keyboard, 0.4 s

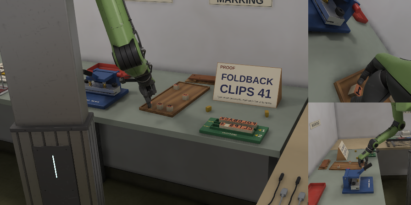R -70 779 1762, 19 98 0, 4 0 100, 17, tips 15 25 124, 15 69 125, 6 44 74, -10 40 66. Base. Camera 813, -3 41 91, 100 6 0

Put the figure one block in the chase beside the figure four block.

> x7 thumb 0 3 0 index 0 -4 0
